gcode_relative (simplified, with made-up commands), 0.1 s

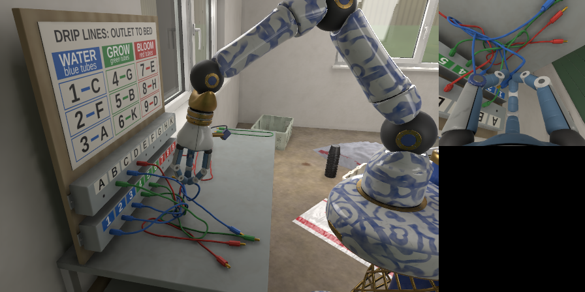R 577 -80 175, 21 1 -98, 7 100 3, 5, tips 0 -13 146, 5 7 144, -6 7 144. Base. Camera 608 530 529, -16 -90 -40, -98 18 0

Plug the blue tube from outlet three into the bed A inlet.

G91 G1 X3.0 Y1.7 Z4.1 A-0.9 B0.2 C4.1 S10.8
